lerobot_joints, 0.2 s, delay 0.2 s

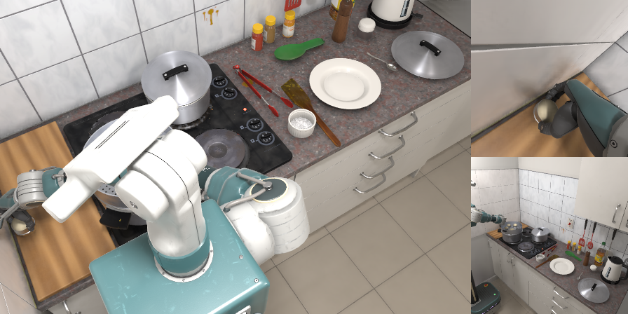R joints 63 -10 -90 53 45 -44 50, 568 285 40, -8 13 -99, 87 50 0, 48, tips 15 14 124, 23 77 125, 7 78 126, -9 40 59, -21 39 54. Torso joints 884. Base. Camera -178 56 1084, 49 -30 -82, -52 -85 -1
{"j1.pos": 62.9, "j2.pos": -10.5, "j3.pos": -90.4, "j4.pos": 52.8, "j5.pos": 44.6, "j6.pos": -44.5, "j7.pos": 49.6, "grip.pos": 50, "thumb_x.pos": 14.9, "thumb_y.pos": 14.5, "thumb_z.pos": 124.3, "index_x.pos": 23.5, "index_y.pos": 76.9, "index_z.pos": 125.4, "middle_x.pos": 6.5, "middle_y.pos": 77.6, "middle_z.pos": 125.7, "ring_x.pos": -9.4, "ring_y.pos": 39.9, "ring_z.pos": 59.3, "little_x.pos": -20.9, "little_y.pos": 39.1, "little_z.pos": 53.8, "t1.pos": 883.5, "forward.pos": 0.0, "left.pos": 0.0, "turn_left.pos": 0.0}

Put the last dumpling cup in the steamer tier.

{"j1.pos": 70.4, "j2.pos": -7.4, "j3.pos": -87.8, "j4.pos": 62.9, "j5.pos": 49.0, "j6.pos": -53.0, "j7.pos": 51.2, "grip.pos": 34, "thumb_x.pos": 15.8, "thumb_y.pos": 27.4, "thumb_z.pos": 122.5, "index_x.pos": 22.7, "index_y.pos": 70.6, "index_z.pos": 124.6, "middle_x.pos": 6.5, "middle_y.pos": 71.2, "middle_z.pos": 124.5, "ring_x.pos": -10.4, "ring_y.pos": 41.7, "ring_z.pos": 56.6, "little_x.pos": -21.0, "little_y.pos": 40.4, "little_z.pos": 51.5, "t1.pos": 882.6, "forward.pos": 0.0, "left.pos": 0.0, "turn_left.pos": 0.0}
